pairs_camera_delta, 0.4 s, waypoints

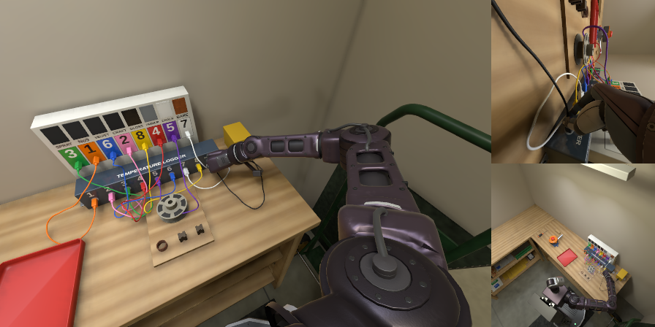R -111 10 703, -37 5 93, -86 37 -36, 0, tips 15 32 104, 14 45 106, 6 38 53, -9 35 47, -18 35 43. Base. Head -37 46. Camera 552, 0 -70 -72

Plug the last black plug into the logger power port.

position x=+1 y=+0 z=+0 rotation rx=+0.5 ry=-0.1 rz=+0.1 thumb thumb_x=+0 thumb_y=+17 thumb_z=-7 index index_x=+4 index_y=-19 index_z=-9 middle middle_x=+0 middle_y=+0 middle_z=+0 ring ring_x=+1 ring_y=-1 ring_z=+1 little little_x=+0 little_y=+0 little_z=+0 | base forward=+0 left=+0 turn_left=+0.0
